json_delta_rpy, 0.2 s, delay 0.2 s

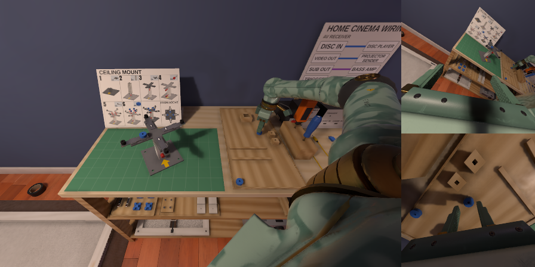R 389 -651 49, 1 0 -100, -30 95 0, 39. L 292 367 317, 67 -56 -49, -47 -83 32, 110. Base. Head -40 43. Camera 139 -53 533, 57 -47 -68, -64 -77 0

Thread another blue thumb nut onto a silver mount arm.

{"right": {"position": {"x": -0.5, "y": 0.1, "z": -7.7}}}
